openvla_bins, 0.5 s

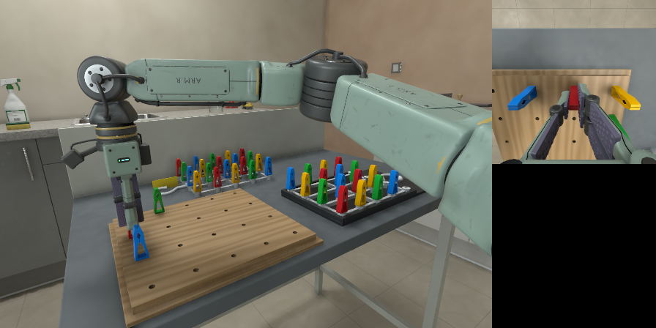R -215 100 494, 3 96 27, -50 -22 84, 12. Camera 281, -4 -96 -27

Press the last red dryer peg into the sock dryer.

129 108 123 128 128 128 13
